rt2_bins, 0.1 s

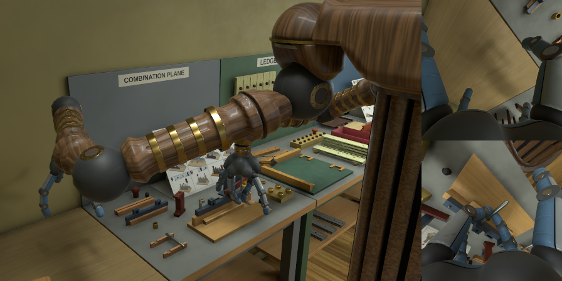R 470 70 76, -1 -1 -100, -13 99 0, 3, tips 0 -10 179, 116 0 177, 0 12 178, -116 0 176. L 617 600 168, 0 0 -100, 13 -99 0, 168, tips 0 94 179, 146 0 157, 0 -93 179, -146 0 157. Base. Camera -447 874 728, 76 -55 -33, -58 -81 1

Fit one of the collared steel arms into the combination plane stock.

0 133 129 128 128 128 128 255 128 128 128 128 128 128 128 128 128 128 128 128 128 128 128 128 128 128 54 128 126 128 128 128 128 128 131 128 128 128 128 128 128 128
